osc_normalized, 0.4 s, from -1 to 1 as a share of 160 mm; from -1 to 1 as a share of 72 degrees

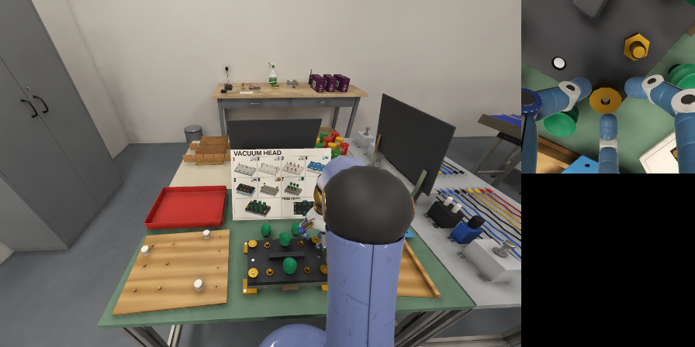R 451 -69 67, 0 0 -100, 100 7 0, 36, tips 0 -26 147, 23 13 147, -22 13 147. Base. Head -3 36. Camera 28 147 665, 81 -4 -58, -5 -100 0

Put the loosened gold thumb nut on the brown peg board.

[-0.002, 0.001, -0.002, 0.006, -0.001, -0.712, 0.50, 0.000, 0.000, 0.000, 0.000, 0.000, 0.000, 0.000, 0.000, 0.000, 0.000, 0.000, 0.000, 0.000, 0.000]
